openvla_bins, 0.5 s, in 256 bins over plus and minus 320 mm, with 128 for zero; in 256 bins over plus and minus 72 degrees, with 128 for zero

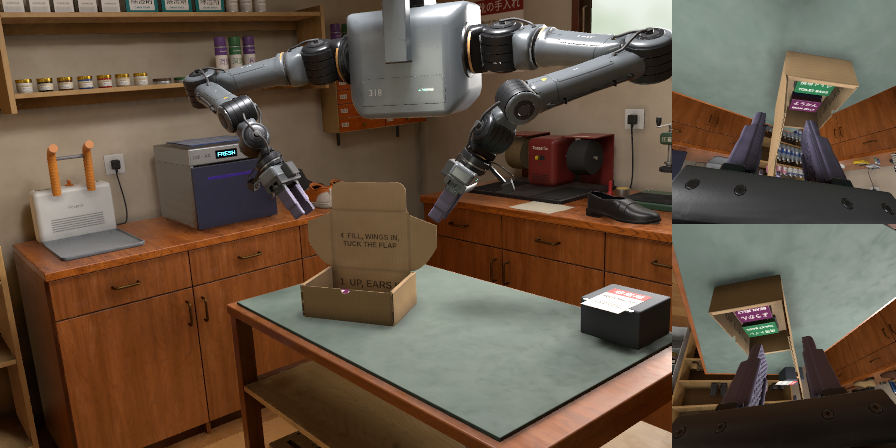R -80 -33 1549, 57 82 -8, 43 -22 88, 40. L 227 -24 1411, -48 79 38, -43 16 -89, 40. Base. Camera 1359, -7 -97 -22

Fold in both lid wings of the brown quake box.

137 141 129 125 128 130 109 121 141 134 128 128 128 109 128 128 128
